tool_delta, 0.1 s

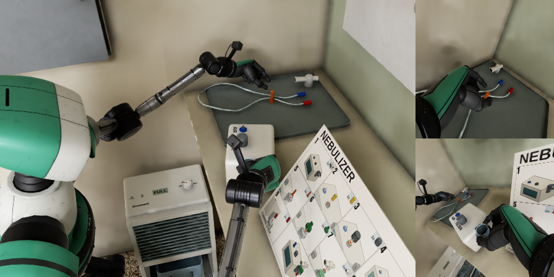R 57 723 766, -34 59 73, 91 2 41, 21, tips 15 22 124, 15 70 125, 6 45 64, -10 43 57, -22 42 51. L 146 782 1230, 72 65 -24, -31 -1 -95, 15, tips 15 -25 124, 15 -68 125, 6 -43 74, -10 -40 66, -22 -39 60. Base. Camera 867, -4 64 77, 100 7 0

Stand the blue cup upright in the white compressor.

R500500501500500500503t501497500i500502500m500500500r500500500l500500500 L500500500500500500501t500500500i500500500m500500500r500500499l500500500 B500500500
